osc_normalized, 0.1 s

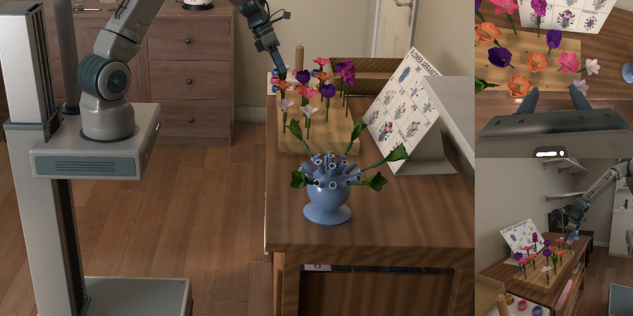R 546 357 229, 45 -17 -88, 11 -96 24, 61. Base. Camera 482 -1599 889, -4 89 -45, 100 4 0

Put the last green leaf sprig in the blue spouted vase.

[-0.005, 0.156, 0.001, 0.069, 0.008, 0.146, -0.11, 0.000, 0.000, 0.000]
